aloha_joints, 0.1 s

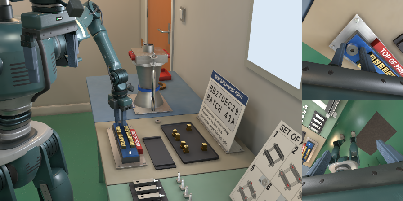R joints 151 41 -119 102 -45 97 -128, 369 -192 520, 0 0 -100, 0 -100 0, 110. L joints 65 116 -126 123 -120 37 89, 102 476 55, 0 0 -100, 95 -32 0, 34. Torso joints 493. Base. Camera 887 -752 749, -42 82 -38, 89 46 0
[1.137, 2.030, -2.191, 2.149, -2.089, 0.644, 1.555, 0.31, 2.636, 0.711, -2.075, 1.785, -0.782, 1.689, -2.227, 1.00, 0.493, 0.000, 0.000, 0.000]

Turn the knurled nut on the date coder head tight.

[1.137, 2.031, -2.191, 2.148, -2.089, 0.644, 1.598, 0.19, 2.636, 0.710, -2.075, 1.784, -0.782, 1.689, -2.227, 1.00, 0.493, 0.000, 0.000, 0.000]
